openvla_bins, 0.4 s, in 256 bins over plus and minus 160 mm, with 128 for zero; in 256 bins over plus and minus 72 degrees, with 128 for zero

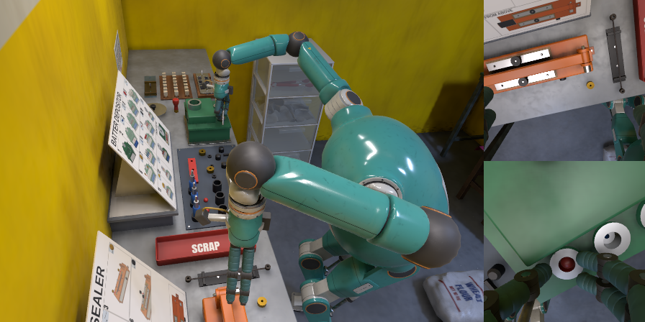R -86 -194 1438, -5 77 64, 28 -60 75, 22, tips 0 -21 146, 12 19 147, -12 19 147. L -2 188 659, -7 77 63, 8 -63 78, 126, tips 0 75 145, 12 -74 147, -12 -74 147. Base. Camera 862, 7 -77 -63

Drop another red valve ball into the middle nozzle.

131 93 93 128 128 128 46 128 128 128 128 128 128 128 128 128 128 128 128 128 128 128 255 128 128 128 128 128 128 128 128 128 128 128 128
